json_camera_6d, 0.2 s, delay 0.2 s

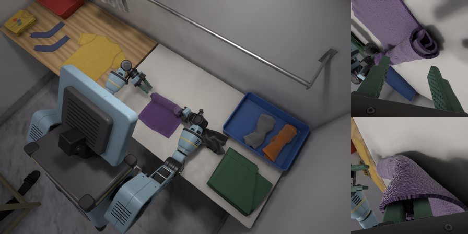R 19 -42 1321, -62 -35 71, 37 67 65, 10. L -180 -185 1343, 65 68 34, 25 -62 75, 55. Base. Camera 1267, -5 -35 -94
{"right": {"position": [0.019, -0.042, 1.321], "rotation": [0.697, -0.659, 0.283, 0.366, 0.666, 0.650], "gripper": 0.010}, "left": {"position": [-0.180, -0.185, 1.343], "rotation": [-0.715, 0.403, 0.572, 0.251, -0.615, 0.747], "gripper": 0.055}, "base": [0.000, 0.000, 0.000]}

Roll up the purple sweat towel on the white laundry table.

{"right": {"position": [0.019, -0.042, 1.322], "rotation": [0.697, -0.659, 0.282, 0.368, 0.667, 0.648], "gripper": 0.008}, "left": {"position": [-0.171, -0.178, 1.340], "rotation": [-0.713, 0.701, -0.023, -0.240, -0.214, 0.947], "gripper": 0.065}, "base": [0.000, 0.000, 0.000]}
